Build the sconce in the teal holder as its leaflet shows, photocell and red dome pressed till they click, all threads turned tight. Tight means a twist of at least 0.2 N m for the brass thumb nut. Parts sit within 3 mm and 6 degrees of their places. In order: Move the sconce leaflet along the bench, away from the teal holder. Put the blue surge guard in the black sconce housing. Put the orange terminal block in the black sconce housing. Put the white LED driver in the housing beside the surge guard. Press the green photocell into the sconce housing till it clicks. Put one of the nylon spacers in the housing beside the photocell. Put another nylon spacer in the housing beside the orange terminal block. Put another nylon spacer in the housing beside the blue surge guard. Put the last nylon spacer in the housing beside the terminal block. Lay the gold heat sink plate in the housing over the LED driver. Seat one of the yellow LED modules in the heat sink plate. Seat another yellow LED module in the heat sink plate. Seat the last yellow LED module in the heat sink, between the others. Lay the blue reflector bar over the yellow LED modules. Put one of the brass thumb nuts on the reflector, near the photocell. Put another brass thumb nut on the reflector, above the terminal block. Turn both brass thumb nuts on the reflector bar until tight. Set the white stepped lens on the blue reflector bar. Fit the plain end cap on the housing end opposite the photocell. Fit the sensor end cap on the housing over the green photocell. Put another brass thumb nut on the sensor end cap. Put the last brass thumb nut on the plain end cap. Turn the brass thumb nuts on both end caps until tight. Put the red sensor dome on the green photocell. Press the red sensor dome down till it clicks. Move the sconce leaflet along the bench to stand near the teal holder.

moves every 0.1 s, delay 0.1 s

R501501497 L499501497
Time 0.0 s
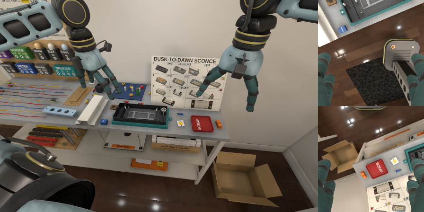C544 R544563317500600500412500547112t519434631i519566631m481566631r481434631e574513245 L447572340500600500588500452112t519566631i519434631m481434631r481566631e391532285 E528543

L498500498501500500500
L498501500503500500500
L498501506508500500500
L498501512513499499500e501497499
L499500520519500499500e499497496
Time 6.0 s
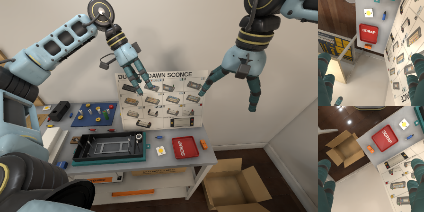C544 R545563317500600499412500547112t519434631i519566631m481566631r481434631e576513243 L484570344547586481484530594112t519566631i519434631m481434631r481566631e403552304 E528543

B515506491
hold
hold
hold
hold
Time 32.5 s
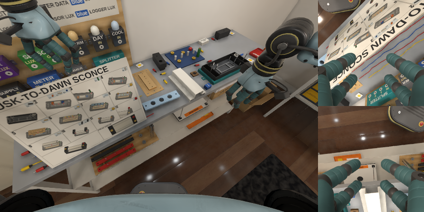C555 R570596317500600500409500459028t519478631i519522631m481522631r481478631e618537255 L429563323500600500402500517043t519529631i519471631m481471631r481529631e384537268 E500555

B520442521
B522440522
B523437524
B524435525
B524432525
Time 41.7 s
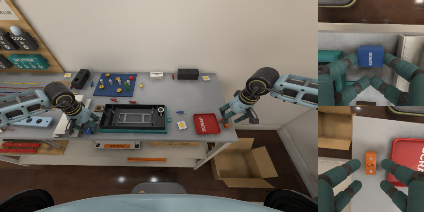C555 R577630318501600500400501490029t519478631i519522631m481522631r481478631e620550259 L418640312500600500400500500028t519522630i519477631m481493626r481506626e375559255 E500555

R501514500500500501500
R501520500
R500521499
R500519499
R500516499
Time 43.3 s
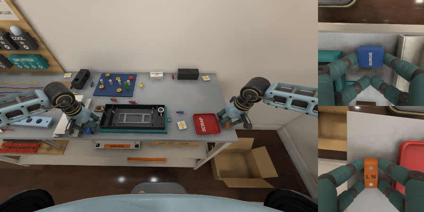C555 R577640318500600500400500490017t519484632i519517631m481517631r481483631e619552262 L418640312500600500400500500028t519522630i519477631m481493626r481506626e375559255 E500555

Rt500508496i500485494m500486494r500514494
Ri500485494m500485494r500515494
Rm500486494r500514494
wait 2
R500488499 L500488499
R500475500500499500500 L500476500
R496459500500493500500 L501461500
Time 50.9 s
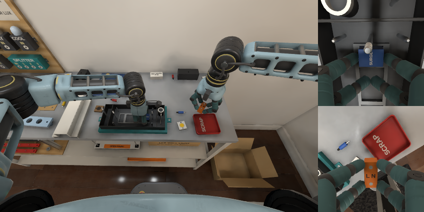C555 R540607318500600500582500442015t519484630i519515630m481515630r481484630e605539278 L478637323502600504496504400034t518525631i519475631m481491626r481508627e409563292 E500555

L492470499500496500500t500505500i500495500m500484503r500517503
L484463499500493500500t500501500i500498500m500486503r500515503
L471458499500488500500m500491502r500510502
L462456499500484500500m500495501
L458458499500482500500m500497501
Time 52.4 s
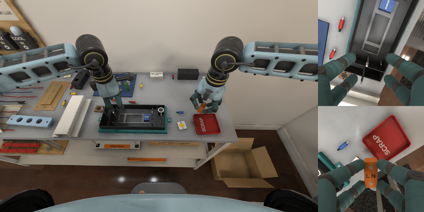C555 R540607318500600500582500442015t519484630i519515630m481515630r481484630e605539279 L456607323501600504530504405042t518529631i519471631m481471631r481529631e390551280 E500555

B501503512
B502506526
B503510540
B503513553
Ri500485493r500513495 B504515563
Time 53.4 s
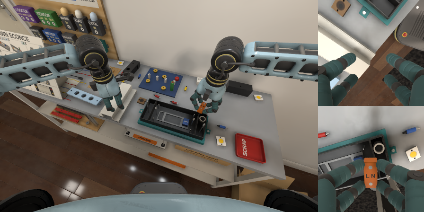C555 R541607318500600500582500442015t519484630i519515630m481515630r481484630e608539275 L455608323501600504530504405042t518529631i519471631m481471631r481529631e393551282 E500555

Ri500487494 B504517568
B503514560
B503512549
B502509537
B502506523
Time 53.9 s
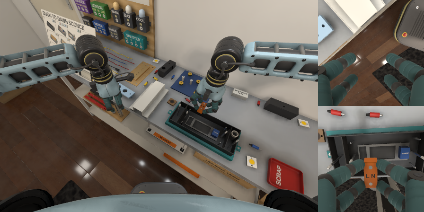C555 R541607318501600500582499442015t519484630i519515630m481515630r481484630e607539277 L456608323501600504530504405042t518529631i519471631m481471631r481529631e392551281 E500555

hold
hold
hold
hold
hold
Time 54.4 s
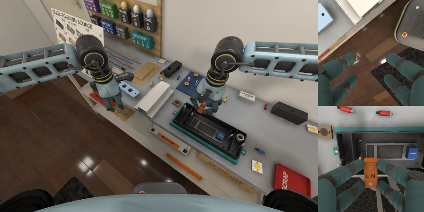C555 R540607318500600500582500442015t519484630i519515630m481515630r481484630e605539279 L455607323500600504530504405042t518529631i519471631m481471631r481529631e390551280 E500555

hold
hold
hold
R500502499
R500516498
R499532498
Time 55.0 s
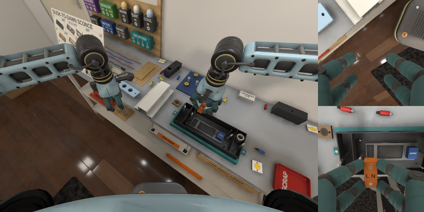C555 R540607318500600500582500442015t519484630i519515630m481515630r481484630e605539279 L455608323500600504530504405042t518529631i519471631m481471631r481529631e390551280 E500555

R499548498
R498555498
R499553498
R499544498
R500528498
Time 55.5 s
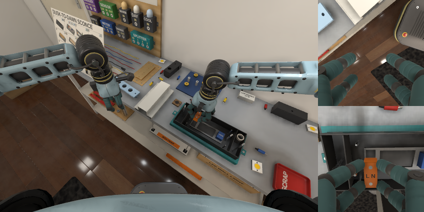C555 R540626317501600499582499442015t519484630i519515630m481515630r481484630e603547282 L455608323500600504530504405042t518529631i519471631m481471631r481529631e390551280 E500555

hold
hold
hold
R500500499
hold
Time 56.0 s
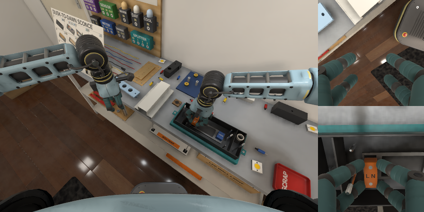C555 R540633317500600500582500442015t519484630i519515630m481515630r481484630e602550283 L455608323500600504530504405042t518529631i519471631m481471631r481529631e390551280 E500555

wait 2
R500501499e497497502
R499503499501500499500
R499505499
R500506499
R500506499
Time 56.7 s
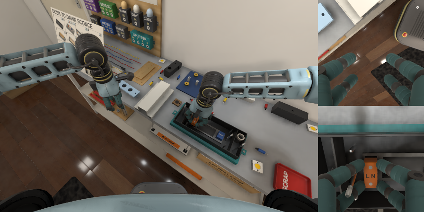C555 R540634317501600501582499442015t519484630i519515630m481515630r481484630e601548284 L455607323501600504530504405042t518529631i519471631m481471631r481529631e390551280 E500555

R500506499
R500506499
R500506499
hold
hold
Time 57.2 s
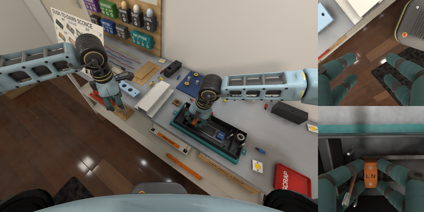C555 R540636317501600501582499442015t519484630i519515630m481515630r481484630e601550284 L455607323500600504530504405042t518529631i519471631m481471631r481529631e390551280 E500555

hold
hold
R500500499
hold
hold
hold
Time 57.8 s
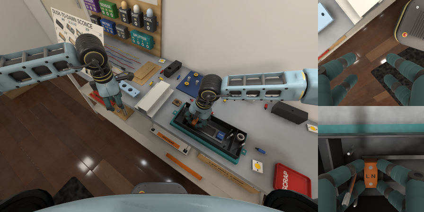C555 R540636317501600501582500442015t519484630i519515630m481515630r481484630e601550284 L455607323500600504530504405042t518529631i519471631m481471631r481529631e390551280 E500555

R500500499
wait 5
Ri500487495r500514494
hold
Rt500506498i500490497m500489496r500511496
Rt500502500i500496499m500496499r500504499
Rt500499500i500501500m500501500r500499500
Rt500498500i500502500m500502500r500498500
hold
hold
R500499499
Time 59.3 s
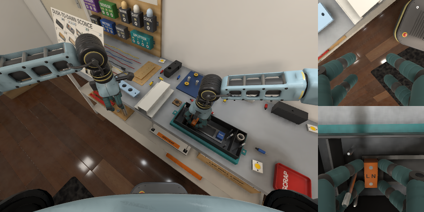C555 R540636317501600501582499442020t519482630i519518630m481518631r481482631e601550284 L455607323500600504530504405042t518529631i519471631m481471631r481529631e390551280 E500555

hold
R500498499
R500490499
R500480499
R501466499
R503455501501502500500t500499500i500501500m500502500r500498500
R512447504501507500500t500498500i500502500
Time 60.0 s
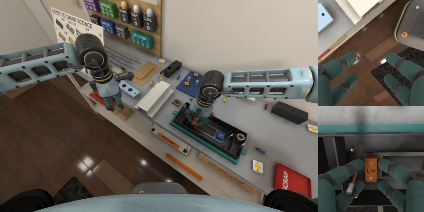C555 R540631317501600501582500442020t519482630i519518630m481518630r481482631e602548283 L455607323501600504530504405042t518529631i519471631m481471631r481529631e390551280 E500555

R524445509501515500500t500498501i500502501
R541453515501524499500
R555465521502532499500m500501501e521491473
R565478525502538499500i500501500
R569486527503541499500
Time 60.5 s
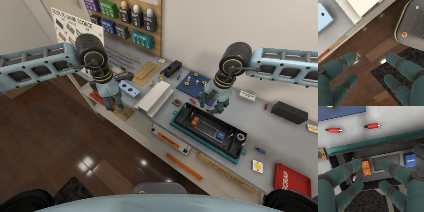C555 R551610322502600503566501424024t519480631i519520631m481520631r481480631e610542274 L455607323501600504530504405042t518529631i519471631m481471631r481529631e390551280 E500555

R570490527503542498500
R571491527503542498500
R571491527504542498500
R571492527504542498500
R571493527504542498500e499499502
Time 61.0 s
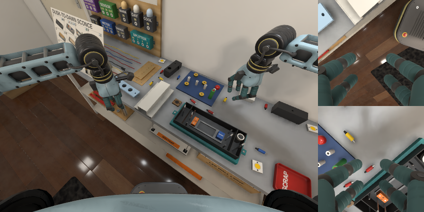C555 R581605334505600505511504401025t519480631i519521631m481521631r481480631e616543265 L455607323501600504530504405042t518529631i519471631m481471631r481529631e390551280 E500555

R571497527503542498500e496499506
R565510525503539498500e493501512
R557527522503534498500
R540543515503524498500
R524550509502514498500
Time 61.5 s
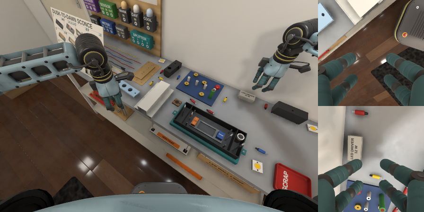C555 R609607345508600504455508411025t519480631i519521631m481520631r481480631e615544267 L455607323500600504530504405042t518529631i519471631m481471631r481529631e390551280 E500555

R511548503502506498500
R504541500
R501527499
hold
hold
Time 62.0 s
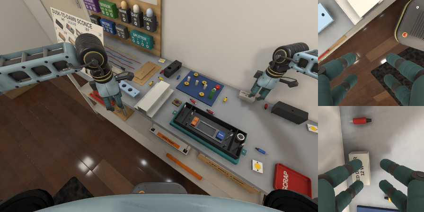C555 R615626348511599505444510418025t519480631i519521631m481520631r481480631e613550271 L455607323500600504530504405042t518529631i519471631m481471631r481529631e390551280 E500555

hold
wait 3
R499499498
R498499498
hold
R499499499
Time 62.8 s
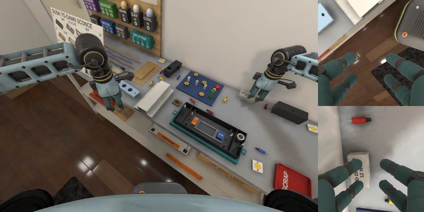C555 R615627348511599505444511418025t519480631i519521631m481520631r481480631e613550271 L455607323500600504530504405042t518529631i519471631m481471631r481529631e390551280 E500555

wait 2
R499493498500501500500t500489500i500510500m500511499r500489500
R499489498500502500500t500488500i500511500r500488500
R499494498m500510500
R499503498r500495500
R499507498i500502500m500502500
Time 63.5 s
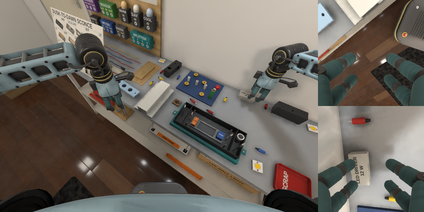C555 R615625348511599505443511418045t519469631i519530631m481530631r481470631e613550271 L455607323500600504530504405042t518529631i519471631m481471631r481529631e390551280 E500555

hold
hold
hold
hold
R500506500
R501513501
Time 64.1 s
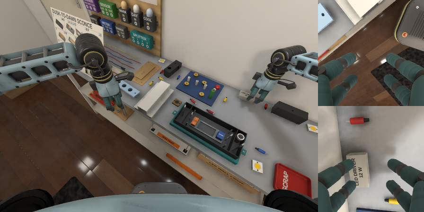C555 R615627347511599505443510419048t519468631i519532631m481532631r481468631e613550271 L455607323500600504530504405042t518529631i519471631m481471631r481529631e390551280 E500555

R502519501
R502519501
R502517500
R501513500
R500508499
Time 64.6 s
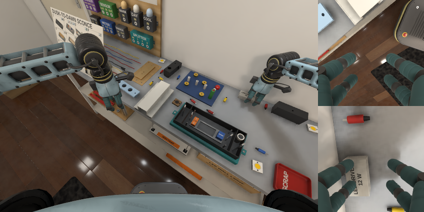C555 R616634348511599505443510418048t519468631i519532631m481532631r481468631e611553273 L455607323500600504530504405042t518529631i519471631m481471631r481529631e390551280 E500555

hold
R496501495
R494501491
R492501488r500501501
R491501486
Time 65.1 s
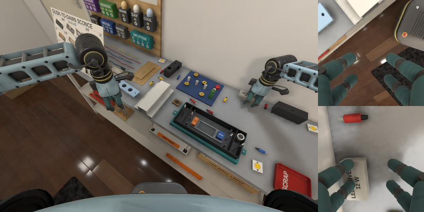C555 R615636348511599506443511419048t519468631i519532631m481532631r481466631e612554273 L455607323500600504530504405042t518529631i519471631m481471631r481529631e390551280 E500555

R490500486r500504501
R491501486r500505500
R493501490499500500500r500506500
Rr500506500
R499499497r500506500
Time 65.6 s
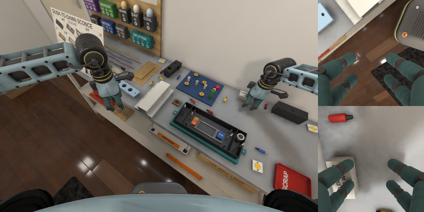C555 R612636343511599506443512419048t519468631i519532631m481532631r481465632e615553269 L455607323500600504530504405042t518529631i519471631m481471631r481529631e390551280 E500555

R500496498r500507499e498496502
R499490497
R498484499r500503499
R499483506498498502500r500498500
R501485516497496505500
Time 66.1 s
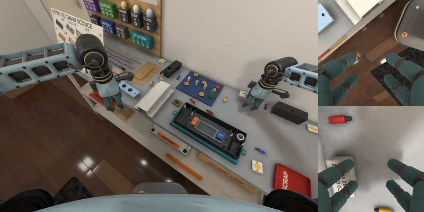C555 R611634342511599505443511419048t519468631i519532631m481532631r481471631e615551268 L455607323500600504530504405042t518529631i519471631m481471631r481529631e390551280 E500555

R503489524495494508500r500497500
R504490527495494509500
R502493520
R501495510499498503500
hold
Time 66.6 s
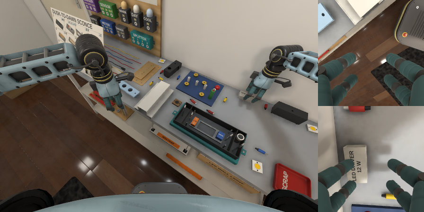C555 R612629351501600499448500415048t519468631i519532631m481532631r481468631e608553277 L455607323500600504530504405042t518529631i519471631m481471631r481529631e390551280 E500555

hold
R500499498501500500500
hold
hold
hold
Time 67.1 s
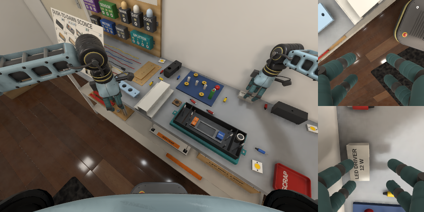C555 R613628352500600500449500414048t519468631i519532631m481532631r481468631e608553277 L455607323500600504530504405042t518529631i519471631m481471631r481529631e390551280 E500555

R501504495502502497500
R504508492503504494500
R507512489504505492500
R507513489504505492500
R505513492503504494500
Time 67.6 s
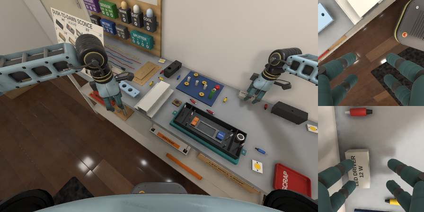C555 R614631349507600503445507417048t519468631i519532631m481532631r481468631e610553275 L455607323500600504530504405042t518529631i519471631m481471631r481529631e390551280 E500555

R502512495
R500508498
hold
hold
hold
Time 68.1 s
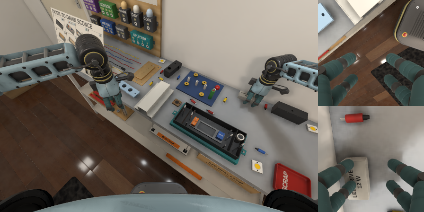C555 R616636348511599505443510418048t519468631i519532631m481532631r481468631e611553273 L455607323500600504530504405042t518529631i519471631m481471631r481529631e390551280 E500555

R500499498
R500500498
R500502499
R500503499
R500504499
R499499499r500499501
hold
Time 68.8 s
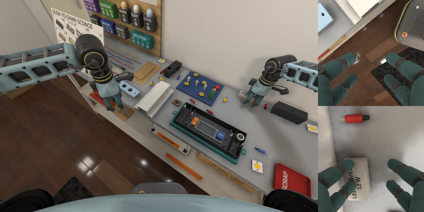C555 R616636348511599505443511418048t519468631i519532631m481532631r481468630e611554274 L455607323500600504530504405042t518529631i519471631m481471631r481529631e390551280 E500555

hold
hold
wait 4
R499500498
R498501497
R497501496
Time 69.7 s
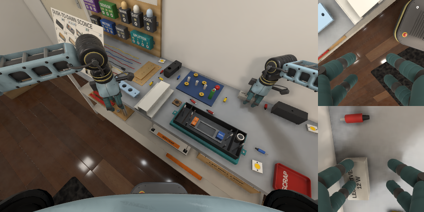C555 R616636348511599505443510418048t519468631i519532631m481532631r481468631e611554273 L455607323500600504530504405042t518529631i519471631m481471631r481529631e390551280 E500555

R496500494
R495500492500500500500
R494500490r500503500
R493500489
R493500489
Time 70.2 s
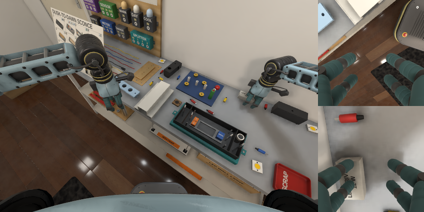C555 R614636346511599506443511419048t519468631i519532631m481532631r481466631e613553271 L455607323500600504530504405042t518529631i519471631m481471631r481529631e390551280 E500555

R494501490r500503500
R495501492r500504500
R496501494
hold
Rr500505500
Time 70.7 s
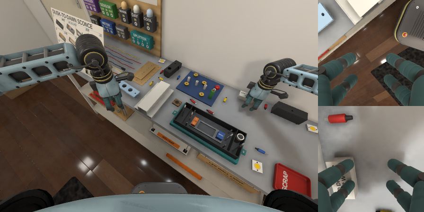C555 R612636343511599506443511419048t519468631i519532631m481532631r481466631e615553269 L455607323500600504530504405042t518529631i519471631m481471631r481529631e390551280 E500555

R499501498
Rr500505499
hold
hold
Rr500502500
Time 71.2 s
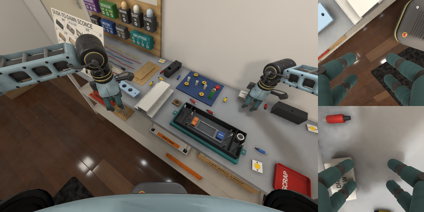C555 R612636342511599506443511419048t519468631i519532631m481532631r481470631e615553268 L455607323500600504530504405042t518529631i519471631m481471631r481529631e390551280 E500555

hold
Rt500494500i500506500m500506500r500494501
R500497500t500483500i500518500m500518500r500478501
R500494500t500477500i500523500m500523500r500467500
R500491500r500471499
